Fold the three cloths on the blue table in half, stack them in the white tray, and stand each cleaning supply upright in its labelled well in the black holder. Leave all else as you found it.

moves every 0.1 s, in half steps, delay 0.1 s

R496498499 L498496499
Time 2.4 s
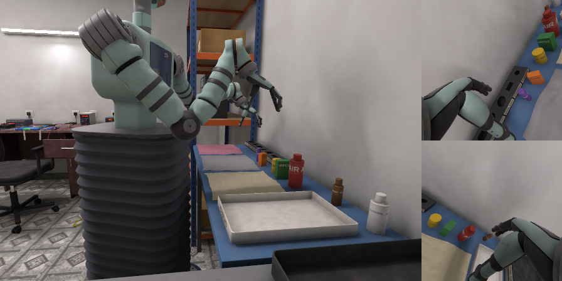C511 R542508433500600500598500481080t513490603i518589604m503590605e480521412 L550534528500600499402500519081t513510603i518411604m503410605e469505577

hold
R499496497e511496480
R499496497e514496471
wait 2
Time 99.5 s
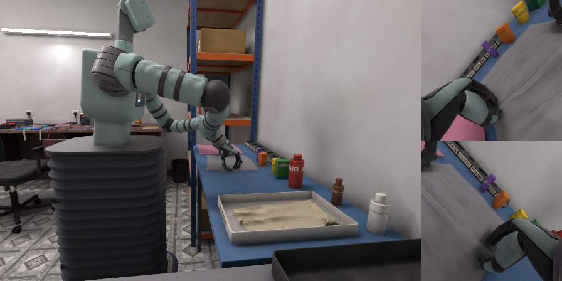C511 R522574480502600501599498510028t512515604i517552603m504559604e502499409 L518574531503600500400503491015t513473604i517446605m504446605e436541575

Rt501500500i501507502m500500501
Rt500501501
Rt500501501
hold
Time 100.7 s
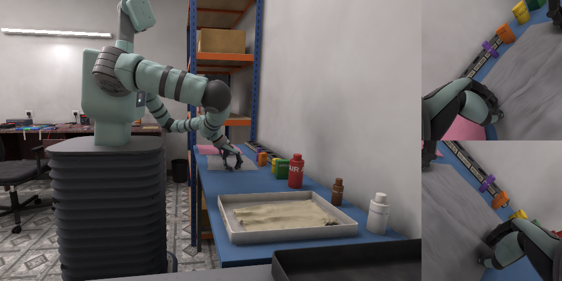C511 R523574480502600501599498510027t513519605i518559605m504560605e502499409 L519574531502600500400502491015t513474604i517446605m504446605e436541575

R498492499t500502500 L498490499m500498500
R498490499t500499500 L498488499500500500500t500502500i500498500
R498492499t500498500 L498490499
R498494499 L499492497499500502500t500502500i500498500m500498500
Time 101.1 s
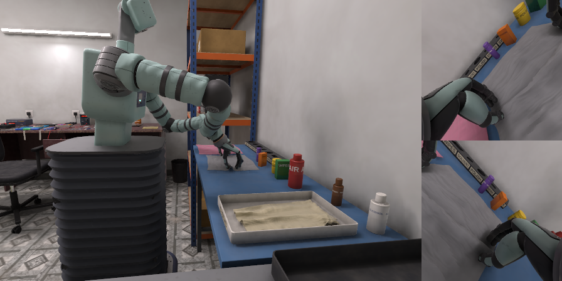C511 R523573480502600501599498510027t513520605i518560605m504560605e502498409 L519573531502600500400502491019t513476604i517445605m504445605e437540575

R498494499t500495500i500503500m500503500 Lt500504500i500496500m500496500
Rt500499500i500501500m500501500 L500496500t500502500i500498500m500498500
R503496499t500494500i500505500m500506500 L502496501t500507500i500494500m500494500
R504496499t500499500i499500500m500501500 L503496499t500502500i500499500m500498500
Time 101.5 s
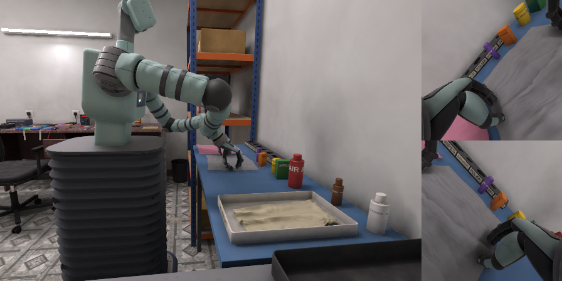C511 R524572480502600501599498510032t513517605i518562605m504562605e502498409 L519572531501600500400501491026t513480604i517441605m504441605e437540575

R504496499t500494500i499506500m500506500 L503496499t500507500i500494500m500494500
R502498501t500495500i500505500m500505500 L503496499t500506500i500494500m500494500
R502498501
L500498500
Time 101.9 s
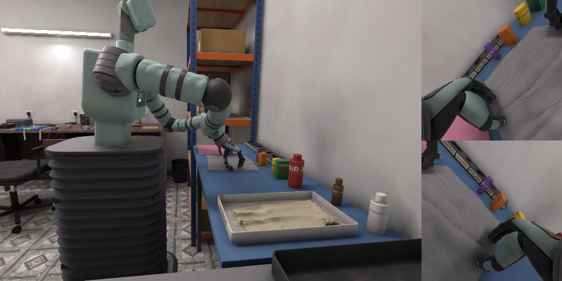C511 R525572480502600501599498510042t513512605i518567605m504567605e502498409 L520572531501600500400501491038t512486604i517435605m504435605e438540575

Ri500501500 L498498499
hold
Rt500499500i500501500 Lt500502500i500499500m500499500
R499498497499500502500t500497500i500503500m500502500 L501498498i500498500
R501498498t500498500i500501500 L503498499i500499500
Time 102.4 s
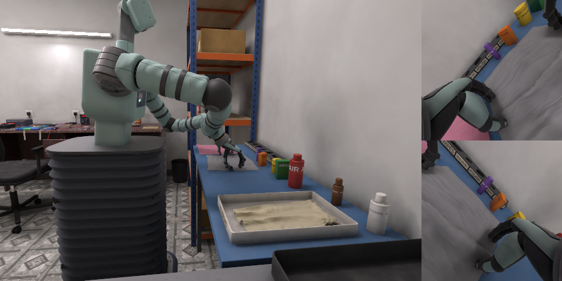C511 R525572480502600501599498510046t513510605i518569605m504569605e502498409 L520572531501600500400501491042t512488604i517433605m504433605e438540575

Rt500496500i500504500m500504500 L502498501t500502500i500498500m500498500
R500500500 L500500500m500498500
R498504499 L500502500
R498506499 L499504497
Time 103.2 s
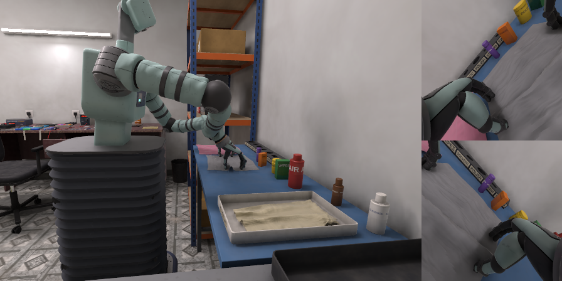C511 R525574480501600500599499510054t512506605i518573605m503573605e502499409 L520574531501600500400501491046t512490604i517431605m504430605e438540575

R499508497 Lt501498500i500501500
Rt500504500i500496500m500498500 Lt501494500i500504500m500502500
Rt501510500i500493500m500496500 Lt501490500i500506500m500503500
Rt501514499i500490500m500495500
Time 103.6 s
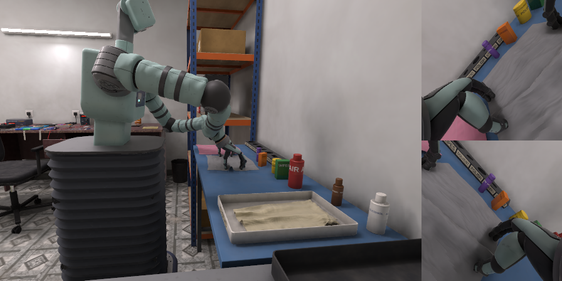C511 R525574480501600500600499510053t512507605i518571605m503573605e502499409 L520574531501600500400501491045t512490604i517433605m504430605e438540575

Rt501515499m500494500 Lt501487499i500505500m500505500
Rt501515498i500494499m500493499 Lt501485498i500506499m500506499
Rt501515498i500495499m500492499 Lt501484497i500506499m500506499
Rt501516498i500495499m500492499 Lt501484497i500505499m500505499
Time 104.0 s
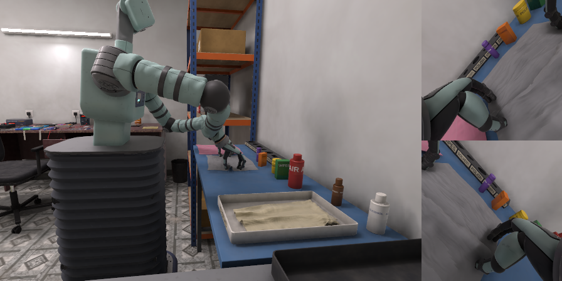C511 R525574480501600500599499510043t512510604i518562605m503569605e502499409 L520574531501600500400501491036t512486604i517440604m504435605e438540575

Rt501516498m500494500 Lt502485498i500504500m500504500
Rt501516498i500496500m500495500 Lt501489498i500503500m500504500
Lt501494499
Rt501514499i500499500 Lt500499500
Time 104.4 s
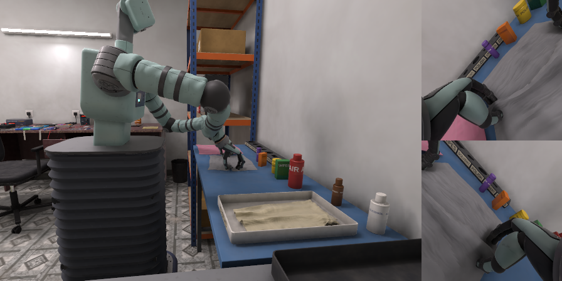C511 R525574480500600500599500510035t512513604i518557604m503563605e502499409 L521575531502600500400502491018t513473602i517445604m504439604e438540575

Rt501511499i500501500 Lt500502502i500499501m500502501
Rt501509499i500502500 Lt500504502i500498501
Rt501510499i500501500
Rm500499500 Lt500505501i500497500
Ri500499500 Lt499507501i500497500m500501500
Lt499508501i500496500
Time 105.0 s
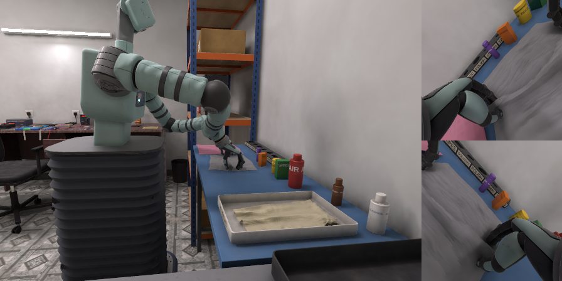C511 R525574480500600500599500510033t512514604i518558604m503561605e502499409 L521575531502600500400502491019t513473603i517443605m504440605e438540575

Rt501514498i500498500m500498500 Li500499501m500503501
Rt502517497i500496499m500497499 Lt499505502i500498501m500500501
Rm500496499 Lt500499500i500501500m500501500
Rt502517497i500497499 Lt501492499i500505499m500502499
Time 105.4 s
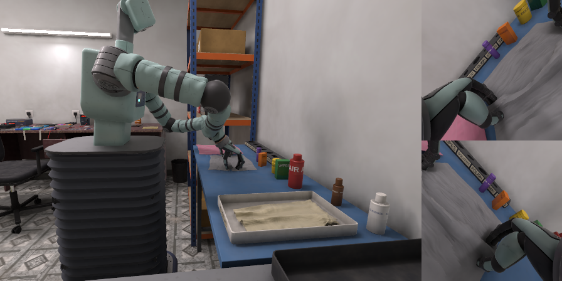C511 R525574480500600500599500510031t512514604i518556604m503560604e502499409 L521574531502600500400502491023t513476604i517441605m504440605e438540575

Rt501516497i500498500 Lt501488497i500508498m500505499
Ri500498500m500498500 Lm500505499
Rt501514497i500498500 Lt501489497i500505499m500504499
Ri500498499m500498500 Lt501494498i500503499m500504499
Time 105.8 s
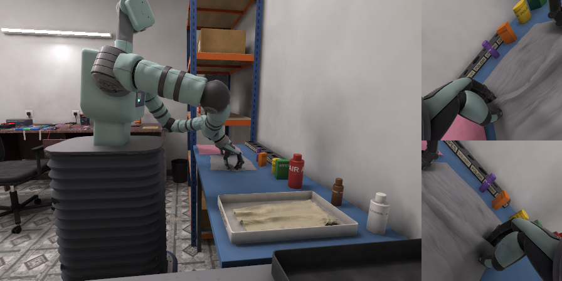C511 R524574480500600500599499510021t512520604i518553604m503556604e502499409 L520575531502600500400502491011t513468603i517448604m504442604e438540575

Ri500498500m500498500 L498502499t500495499m500504500
R503504499t501511498 Lt500497499i500502500
Ri500498500m500498500 L498500499i500502500m500504500
R501502498t501509498m500498500 Lt500497499i500503500m500504500
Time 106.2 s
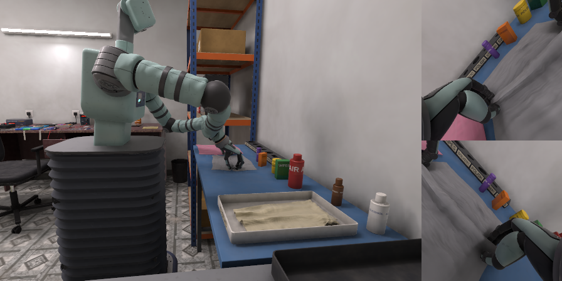C511 R525575480501600500599499510014t512526603i518550603m503554604e502499409 L521575531502600500400502491004t514463601i517450603m504443604e438540575

Rt501508498i500498499m500497500 Lm500504499
Ri500498500 Li500503499m500504499
Ri500498500 Lm500504499
Rt500503500m500498501 Lt500496499
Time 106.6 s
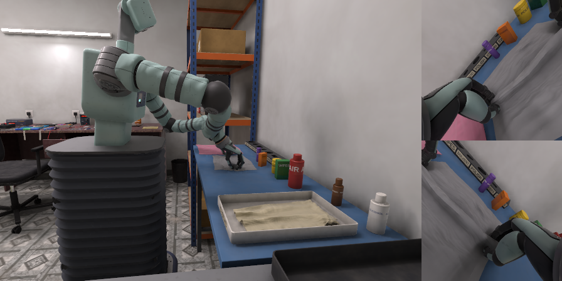C511 R525575480502600500599498510003t514534601i518548603m503552603e502500409 L521575531502600500400502491003t514463601i518451604m504444604e438540575

Ri499497499m500497500
hold
Rt500504499i500496499m500496499 Li500504499m500503500
hold
hold
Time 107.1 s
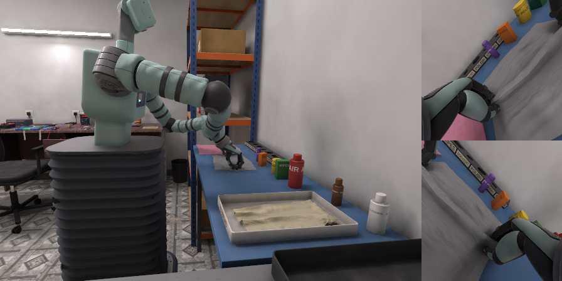C511 R525575480502600500599498510002t513535602i517548603m503551604e502500409 L521575531502600500400502491002t514463602i518450604m504446604e438540575

Ri500495499 Lt500496499
Rt500504499m500498500
Lt500495498m500504499
Rt500505498m500498500 Li499505499
Rt500506498i499494498m500497500
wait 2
Li500505498
R497500497 L496498499
R497496497i500494498 L496492499
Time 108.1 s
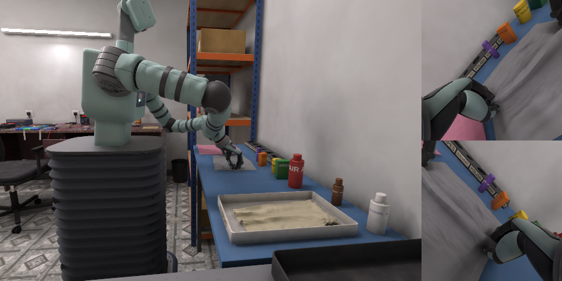C511 R525574480502600501599498510000t513535602i517548604m503549604e502499409 L521575531502600500400502491001t514463602i517451604m504448604e438540575

R497488497 L498486499t500494498
R499480497t501507498 L498478499
R498472499i500494498m500497499 L498470499
R498464499e506474500 L498464499m500502500
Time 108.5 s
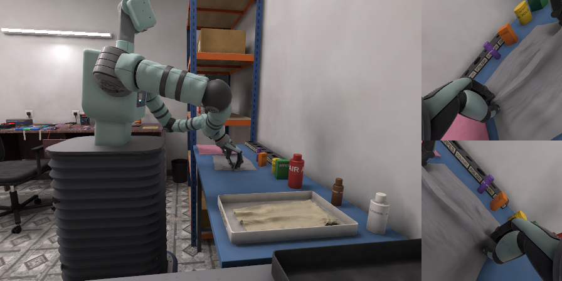C511 R525572480501600500599499510000t513535602i517547604m503548605e502498409 L521572531501600500400501491000t514463602i517451604m504449604e438540575

R498458499i500493498 L498458499
R496452499t500508497 L498452499i500506498
R499444497 L499446497
R499440497m501497499 L498440499
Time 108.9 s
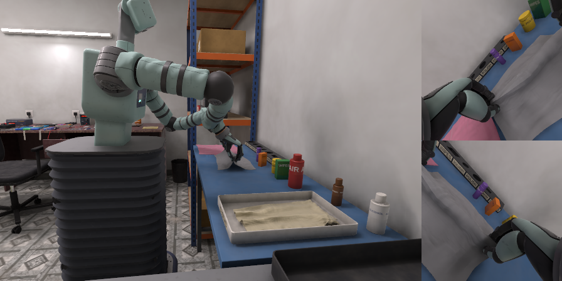C511 R525564480501600500599499510000t514535603i518547605m503547604e503492408 L521564531501600500400501491000t514463602i518451604m504450604e441539576

R497440497 L498438499
R498440499 L498438499e528478505
R498442499499502502500 L499440497
R496446499 L498448499
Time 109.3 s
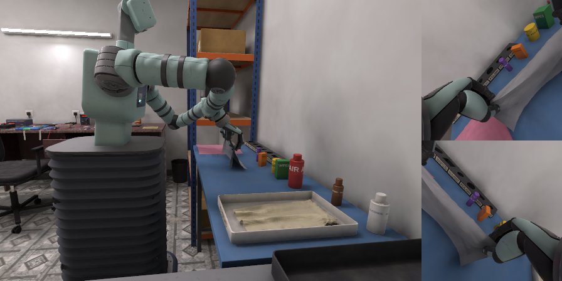C511 R525551480502600501599498510000t514535603i518547605m504547605e504484406 L520551531501600500400501491000t514463602i518451604m504450604e446535576

R498454499 L496454499499500502500
R498460499 L496460499
R498468499 L498468499
R499474497 L499474497
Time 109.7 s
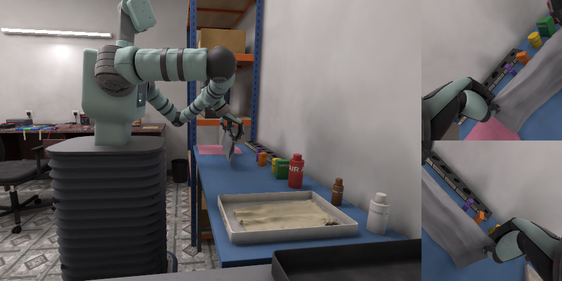C511 R525541480501600500600499509000t514535603i518547605m504547605e504477405 L520541531501600500400501491000t514463602i518451604m504450604e450531577

R499480497 L499480497
L498488499
R496496499
hold
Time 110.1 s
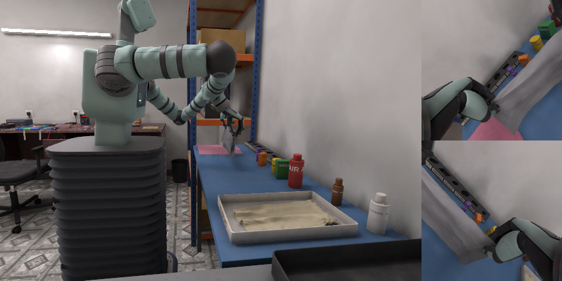C511 R525537480501600500600499509000t514535603i518547605m504547605e504474404 L520537531501600500400501491000t514463602i518451604m504450604e452529577

hold
hold
hold
hold
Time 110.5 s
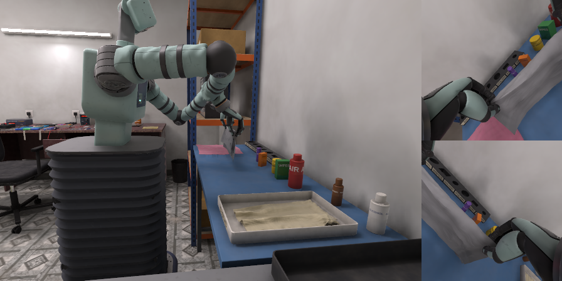C511 R525537480501600500600499509000t514535603i518547605m504547605e504474405 L520537532501600500400501491000t514463602i518451604m504450604e452529577

hold
hold
hold
hold
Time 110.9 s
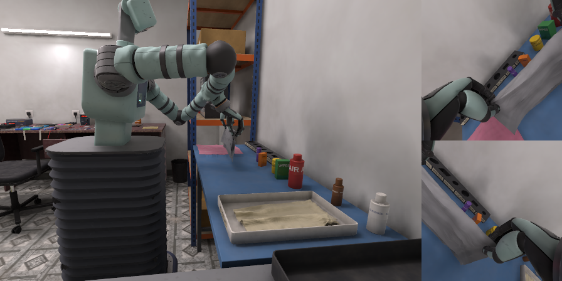C511 R525537480501600500600499509000t514535603i518547605m504547605e504474405 L520537531501600500400501491000t514463602i518451604m504450604e452529577

hold
hold
hold
hold
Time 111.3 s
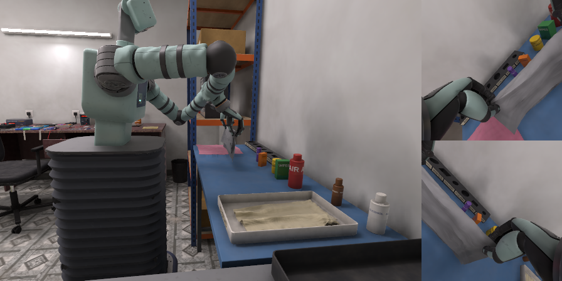C511 R525537480501600500600499509000t514535603i518547605m504547605e504474405 L520537531501600500400501491000t514463602i518451604m504450604e452529577

R494494500500502500500 L501494498500504500500
R488490498500506500500 L504492499500510500500
R482488498500508500500 L508490501502514501500
R477488501500510500500 L510490501500518500500
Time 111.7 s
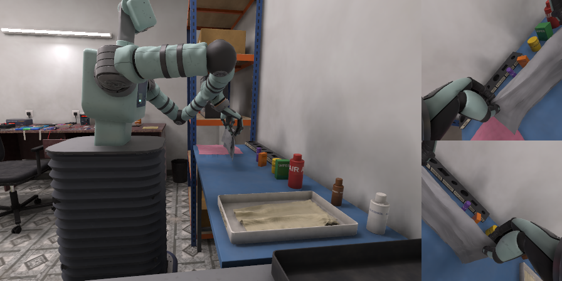C511 R523536480500600500600500506000t514535603i518547605m504547605e504473405 L521537531500600500400500496000t514463602i518451604m504450604e452529578

R472486501500514500500 L513488500500524500500
R465484503500516500500 L515488499500528500500
R460482506500518500500 L518488498500532500500
R458482507500520500500 L518488496500536500500
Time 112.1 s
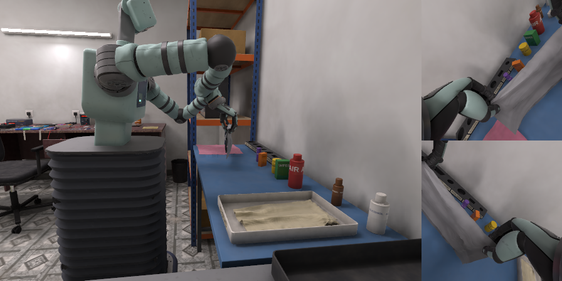C511 R517534481501600501600499495000t514535603i518547605m504547605e504469409 L525535532500600500401500515000t514463602i518451604m504450604e453527579

R457484509499522502500 L519490494500536500500
R458486511499522502500 L520492492500536500500e515498486
R463488511498520499500 L518492489499534497500
R466490512500516500500e486466548 L515494488499530497500
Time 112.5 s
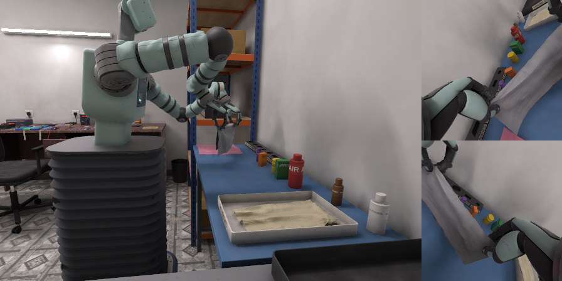C511 R507531483501600500597499478000t514535603i518547605m504547605e502459422 L530533530500600500410500544000t514463602i518451604m504450604e457525577

R468494513499512502500e471438554 L510496489500524500500t500494498
R478494509500512500500e456412563 L508496490500520500500
R485492506500510500500e458428549 L505498491500516500500
R488492504500506500500i499492498e470458534 L503496492501510498500m500502499
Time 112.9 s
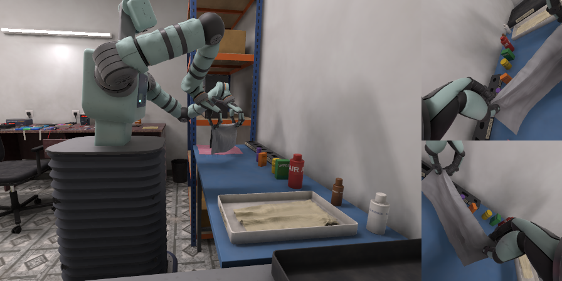C511 R503530486501600500595499469000t514535603i518547605m504547605e496447432 L532533528500600500418500557000t514462602i518451604m504450604e459525576

R492498499500504500500e486482516 L500498494500506500500
Ri499492497m500497499e496496505
Rt501510497m500496499
hold
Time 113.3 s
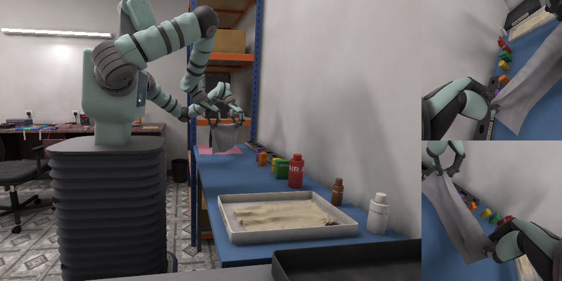C511 R502530486501600500594499467000t513534603i518546605m504547605e492441437 L533533528500600499420500561000t514462602i518451604m504450604e460524575

Rt501510496
Rt501510496i499492497
hold
Rm500496498 L499496497
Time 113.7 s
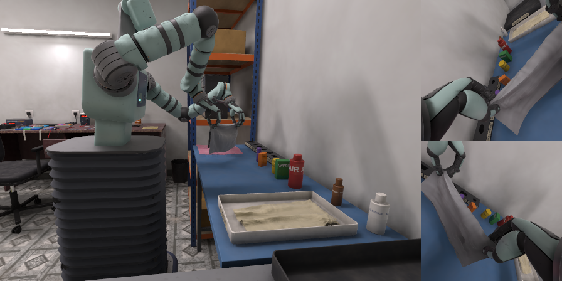C511 R501530486501600500594499467000t513534603i518547605m504547605e492441437 L532533528500600499420500560000t514462602i518451604m504450604e460524575

B500500498
Ri499491497 B502498492
B504496481
B506494470
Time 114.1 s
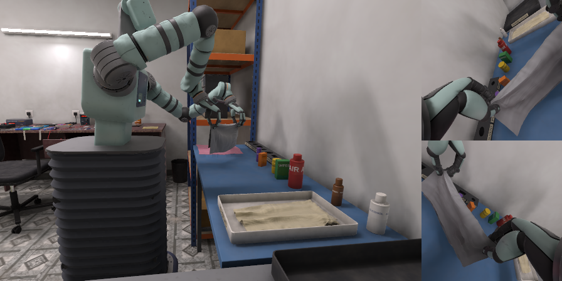C511 R502530485501600500594499466000t513534603i518547605m504546605e492441436 L534533525500600499421501562000t514462602i518451604m504450604e461524574

Rt501511496 B507492459
B509490450
B511489442
Rm500496498 B512487435
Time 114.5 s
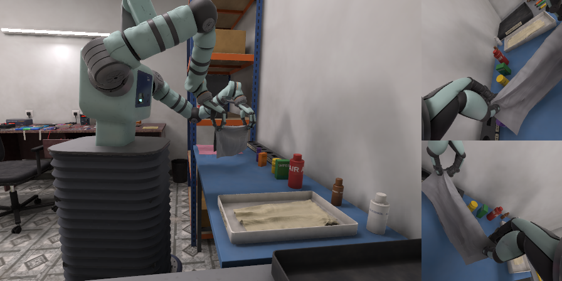C511 R507530467501600500588499453000t513534603i517546605m504546605e491441422 L544533504500600499431500572000t514462602i518451604m504450604e476524563

B513486430
B514485426
B514485423
R496496499 B514485423
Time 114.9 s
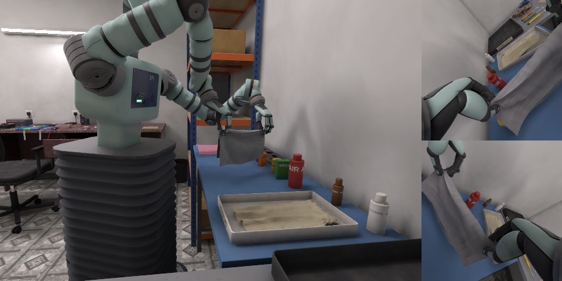C511 R510530439501600500576499435000t513534604i517546605m504546605e484441399 L554533466500600500448500585000t514462602i518451604m504450604e501524540

L496496499501500498500 B513485424
B513485427
B513486432
B512488438
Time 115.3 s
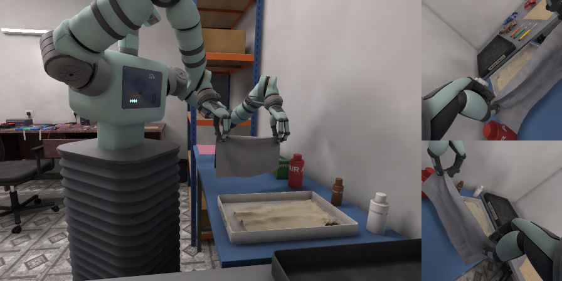C511 R506530410501600500559499419000t512534604i517546605m504546605e472441377 L555533426500600500469500595000t514462602i518451604m504450604e520524510

B510489445
B508491454
B506493464
B505495474
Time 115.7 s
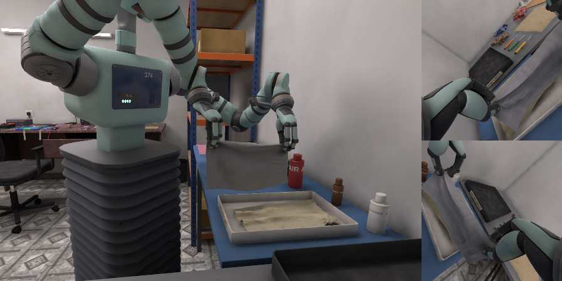C511 R500530390500600500545500411000t512534604i517546605m504546605e459441362 L551534398500600500485500599000t514462602i518451604m504450604e530524485

Lt500494498 B503497485
hold
hold
Li499507498
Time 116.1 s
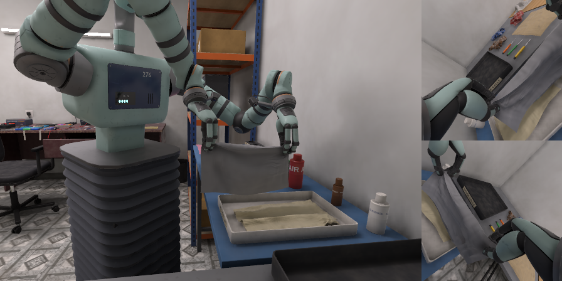C511 R497530386500600500542499409000t512534604i517546605m504546605e455441358 L549533392500600500488500599000t514462602i518451604m504450604e532524477

L497496501
Lt500494497
Lt501493497
hold
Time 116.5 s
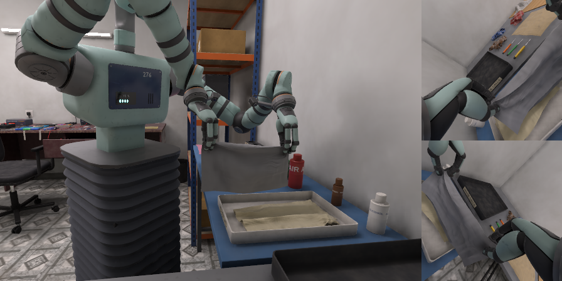C511 R498530386500600499542499409000t512534604i517546605m504546605e455441358 L549533392500600500488500599000t513463602i517451605m504451604e532524477

hold
hold
hold
hold
